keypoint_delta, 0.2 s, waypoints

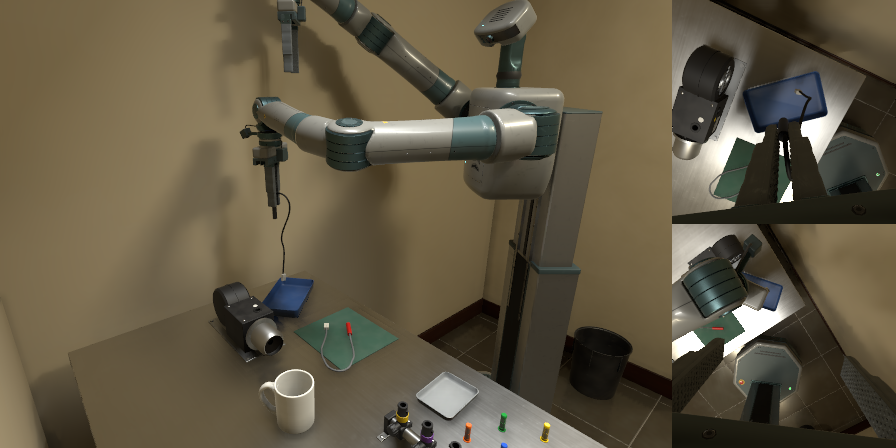R -127 -34 1251, 0 100 0, 3 0 100, 128. L -185 334 1144, 0 100 0, 31 0 95, 11. Camera 658, 0 33 94, 100 1 0

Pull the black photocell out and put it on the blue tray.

R500500500500500500500500500 L501499509495500490502500511
